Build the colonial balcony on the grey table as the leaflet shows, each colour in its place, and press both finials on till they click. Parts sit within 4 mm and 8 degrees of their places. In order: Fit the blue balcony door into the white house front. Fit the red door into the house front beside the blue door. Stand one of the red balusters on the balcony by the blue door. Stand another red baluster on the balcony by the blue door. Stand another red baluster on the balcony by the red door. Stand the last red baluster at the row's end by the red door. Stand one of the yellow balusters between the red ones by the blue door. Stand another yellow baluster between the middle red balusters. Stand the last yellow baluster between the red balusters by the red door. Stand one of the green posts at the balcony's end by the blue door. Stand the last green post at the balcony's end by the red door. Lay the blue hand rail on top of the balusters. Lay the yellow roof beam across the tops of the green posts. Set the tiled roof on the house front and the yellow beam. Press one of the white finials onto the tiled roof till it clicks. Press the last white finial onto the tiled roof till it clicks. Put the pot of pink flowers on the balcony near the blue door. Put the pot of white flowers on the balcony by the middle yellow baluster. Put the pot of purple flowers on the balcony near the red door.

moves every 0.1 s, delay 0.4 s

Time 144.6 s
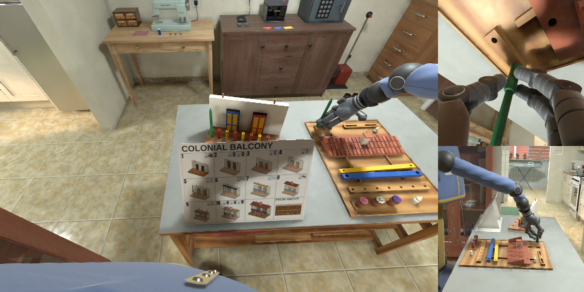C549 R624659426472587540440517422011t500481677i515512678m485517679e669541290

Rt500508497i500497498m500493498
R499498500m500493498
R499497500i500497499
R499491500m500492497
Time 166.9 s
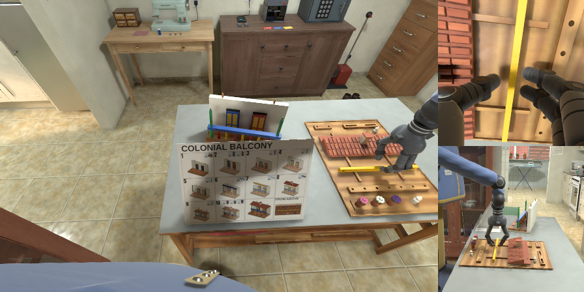C549 R663661363501600499509499400030t500473676i515526677m485525678e680528267

hold
R498498499
hold
hold
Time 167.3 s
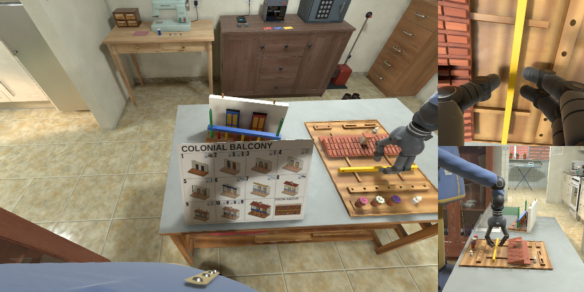C549 R663661363501600499509499400030t500473676i515526677m485525678e680528267

R498498500
hold
Rt500495500i500505500m500505500
R499500502500502500500
R499502504500503500500
R499505504500503500500
R500507503500503500500m500501500
R500508502
R499508503
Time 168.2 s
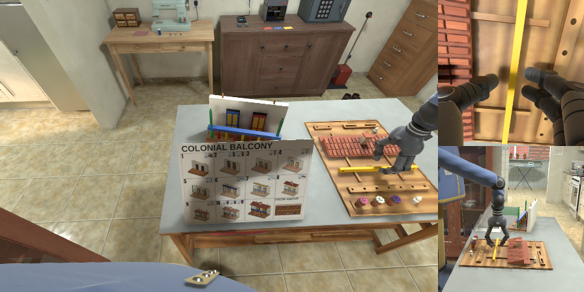C549 R663661364501600499507499400038t500469676i515530678m485529678e679528268

R498502505
R498496509
R498492511
R498491511
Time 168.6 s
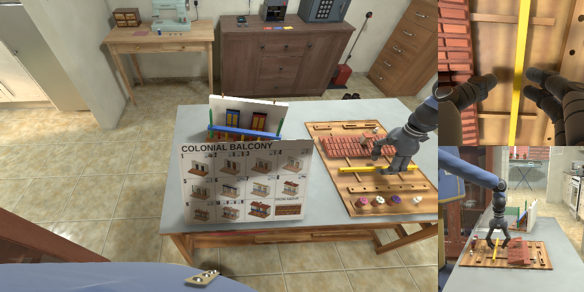C549 R663665366501600499504499400040t500468676i515530678m485530678e679531270

R499489508
R499488505
R499487502
R499488501
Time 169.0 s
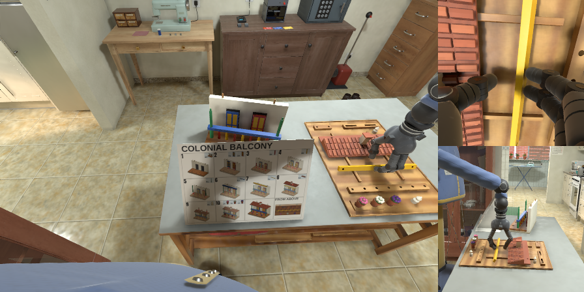C549 R663664370501600499504499400040t500468676i515530678m485530678e677530273

R499492500
R499496500
hold
hold
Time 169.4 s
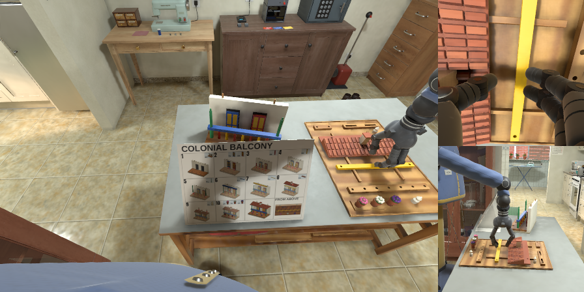C549 R663660372501600499504499400040t500468676i515530678m485530678e677528274

R499489497t500504500i500497500m500496500
R499480495i500496500m500495500
R499480489t500504500
R498491485t500501500i500499500m500499500
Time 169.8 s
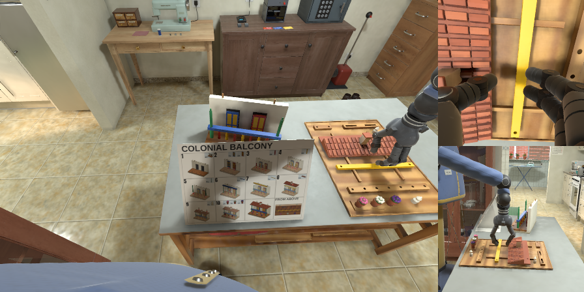C549 R663659372501600499504499400040t500468676i515530678m485530678e677528274

R499505489t500506499i500497500m500496499e503503495
R499518494t500501500i500500501m500499500e501510502
R498520498t500504499i500497499m500496499e500512505
R498514499t500498501i500500501m500501501e500510504
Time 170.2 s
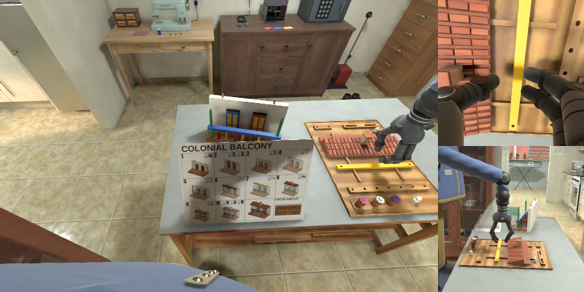C549 R663653369501600499504499400032t500472676i515527677m485526678e679525269

R499505500
R499501499i500500501
Rm500501500
hold
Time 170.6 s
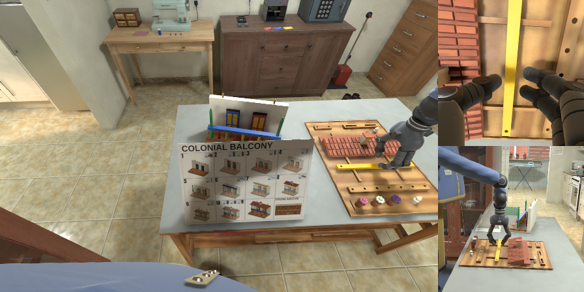C549 R663660367501600499504499400026t500475676i515525677m485524677e678528269

R499500500
R499507500
R499515499500501500500
R499516499
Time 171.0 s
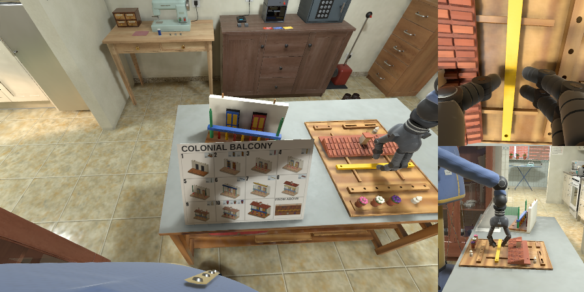C549 R663661367501600499504499400029t500473677i515525679m485525678e679528270

R499513499
R499506500
hold
hold
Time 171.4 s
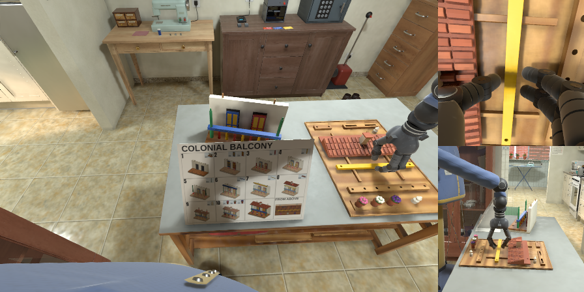C549 R663666367501600499503499400030t500473677i515525679m485525678e679532271

R498498499
Rt500505500i500495500m500496500
Rt500512500i500488500m500488500
Rt500504499i500496499m500496499
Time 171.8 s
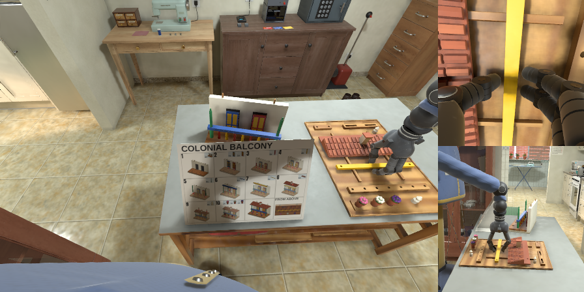C549 R663668367501600499503499400030t500473677i515525679m485525678e679533271

Rt500502500i500497500m500498500
Rt500506498i500495498m500496499
Rt500512496i500490497m500491498
Rt500517493i500487495m500487495
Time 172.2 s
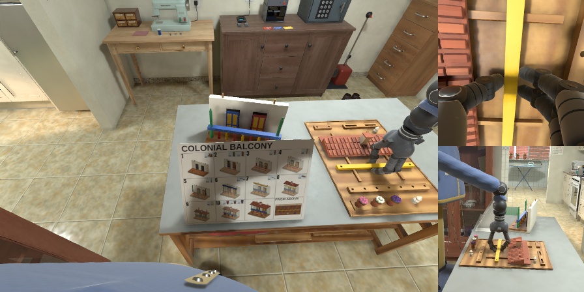C549 R663668367501600499503499400017t500480677i515519679m485519679e679533271

Ri500487495
Ri500487495
R499497500
R499495500
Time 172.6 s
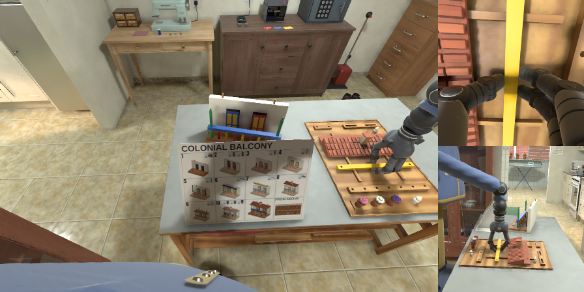C549 R663668367501600499503499400015t500481676i515518678m485519678e679533271

R499486500
R497477500
R487472502
R475472504e495487506
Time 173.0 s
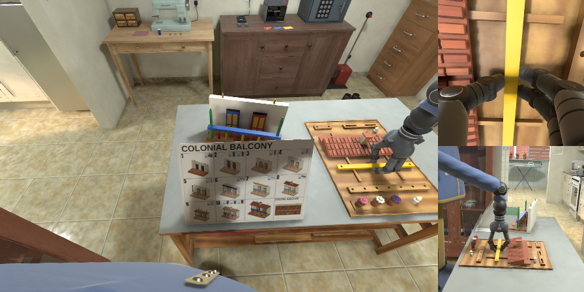C549 R663668367501600499503499400014t500481676i515518678m485518678e679532271

R463472508500501500500e491486513
R455471510e488486518
R450471510500501500500e487487519
R450471511500501500500
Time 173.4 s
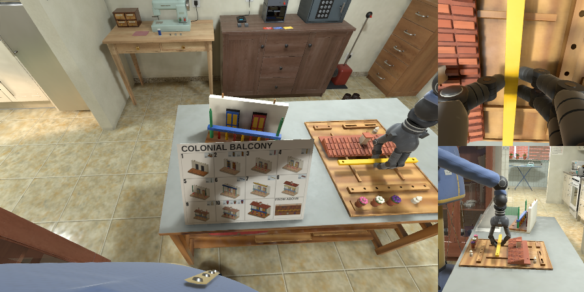C549 R658658368501600499503499400014t500481676i515518678m485518678e678527271

R450472510
R450470511499501501500
R450471510499501501500e482486523
R449471511500502500500e480485524
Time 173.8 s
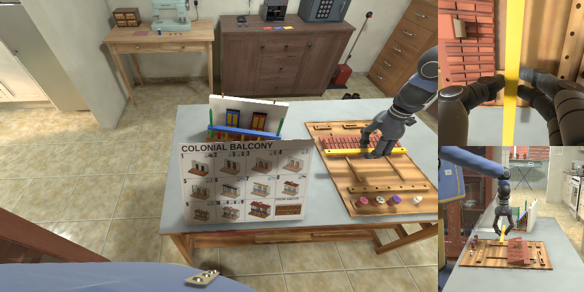C549 R639646372501600500501500400014t500481676i515518678m485518678e673520277

R449472511e478483524
R450472511500501500500e472473525
R450473512499502501500e470472525
R448473512e471480525
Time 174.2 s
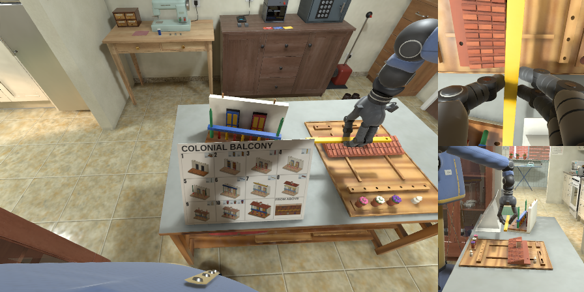C549 R618635377501600500499500400014t500481676i515518678m485518678e666514286

R448475512500502500500e473489525
R449477513500503500500e468481524
R448479513500503501500e462475524
R447479514500503500500e463481524
